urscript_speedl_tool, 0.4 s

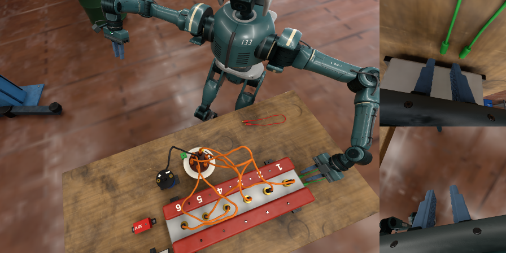R -388 612 690, -19 92 -33, -86 1 51, 23. L 474 860 147, -53 83 -19, 33 0 -94, 25. Base. Camera 1711, -6 90 43, 100 7 0

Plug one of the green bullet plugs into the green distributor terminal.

speedl(in_tool([0.000, 0.000, 0.000, 0.00, 0.00, 0.00]), a=5) # right
rq_move(201) # right
speedl(in_tool([0.006, -0.001, 0.009, 0.00, 0.00, 0.00]), a=5) # left
rq_move(196) # left
set_base([0.000, 0.000, 0.000])
